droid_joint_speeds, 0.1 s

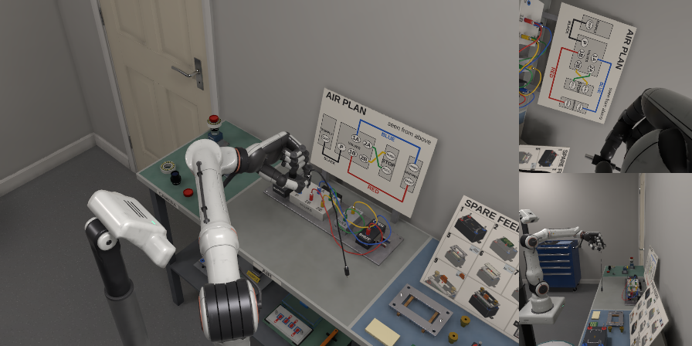R joints -52 -9 103 -102 94 -14, 519 158 402, 38 -85 -37, 91 41 0, 0, tips 25 51 154, 27 77 157, 9 64 89, -14 61 79, -31 59 72. Torso joints 430. Base. Camera -298 -419 1307, 55 51 -66, 67 -74 -1

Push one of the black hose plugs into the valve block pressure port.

[-0.31, 0.47, -0.50, -0.16, 0.40, -0.11, 1.00, 0.010, 0.019, -0.010, 0.006, -0.020, -0.010, 0.000, 0.000, 0.000, 0.000, 0.000, 0.000, 0.000, 0.000, 0.000, 0.000, 0.000, 0.000, 0.00]
